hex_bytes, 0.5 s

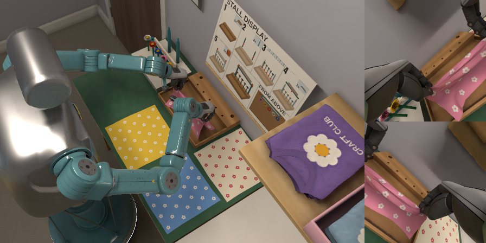R 109 1289 775, 1 100 0, 85 0 53, 0, tips 14 45 122, 21 51 124, 4 54 125. L 6 1293 939, 0 100 0, -85 0 -53, 0, tips 15 -35 124, 22 -48 125, 4 -45 125. Base. Camera 1399, 1 86 51, 100 -2 0

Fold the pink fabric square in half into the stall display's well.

80E748687800800800FFF8008008008008008008008008007ED8AD693800800800FFF800800800800800800800800800800800800
